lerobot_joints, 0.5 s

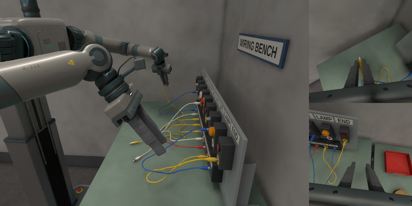R joints 73 71 -72 123 58 -72 54, 622 -390 320, 57 1 -82, 2 -100 0, 34. L joints 59 64 -68 110 49 -100 111, 573 520 210, 16 45 -88, 94 -34 0, 12. Torso joints 858. Base. Camera 667 -794 607, -13 91 -38, 99 12 -3
{"right_j1.pos": 72.5, "right_j2.pos": 70.9, "right_j3.pos": -72.1, "right_j4.pos": 123.2, "right_j5.pos": 58.4, "right_j6.pos": -72.4, "right_j7.pos": 53.7, "right_grip.pos": 27, "left_j1.pos": 59.0, "left_j2.pos": 64.0, "left_j3.pos": -67.8, "left_j4.pos": 109.9, "left_j5.pos": 48.9, "left_j6.pos": -100.0, "left_j7.pos": 111.2, "left_grip.pos": 9, "t1.pos": 858.3, "forward.pos": 0.0, "left.pos": 0.0, "turn_left.pos": 0.0}

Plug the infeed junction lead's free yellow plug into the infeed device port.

{"right_j1.pos": 72.5, "right_j2.pos": 70.9, "right_j3.pos": -72.1, "right_j4.pos": 123.2, "right_j5.pos": 58.4, "right_j6.pos": -72.4, "right_j7.pos": 53.7, "right_grip.pos": 27, "left_j1.pos": 61.7, "left_j2.pos": 64.9, "left_j3.pos": -67.8, "left_j4.pos": 108.9, "left_j5.pos": 48.9, "left_j6.pos": -88.8, "left_j7.pos": 87.9, "left_grip.pos": 0, "t1.pos": 858.5, "forward.pos": 0.1, "left.pos": -0.1, "turn_left.pos": 0.0}
